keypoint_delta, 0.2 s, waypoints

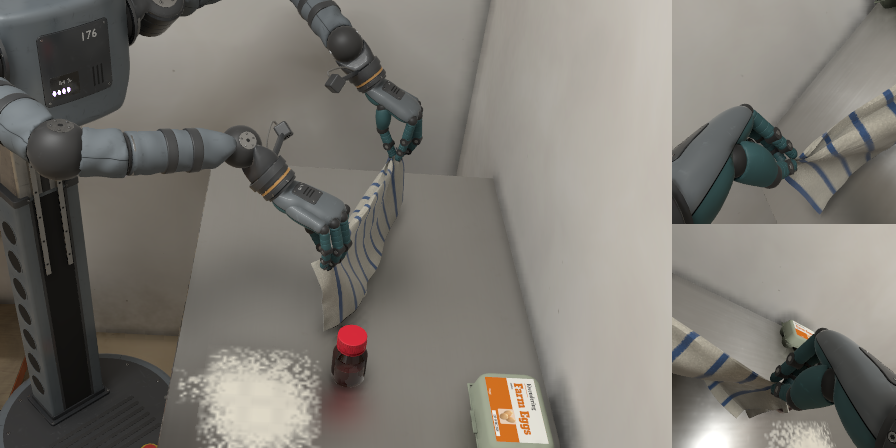R 63 864 1030, 25 96 -10, 90 -27 -34, 0, tips 15 37 125, 23 48 125, 4 47 126, -12 47 121, -27 49 109. L 183 873 1343, 12 99 -4, -92 12 36, 0, tips 15 -36 125, 22 -49 125, 4 -49 125, -12 -47 122, -28 -49 109. Camera 1010, 5 61 79, 100 -8 0

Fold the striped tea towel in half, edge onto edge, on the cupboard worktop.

R497497502474505512474509511t501519494i498491496m500496498r500500500l500501500 L488503506487501504496502501t501483494i498510496m500503499r500500500l500499500
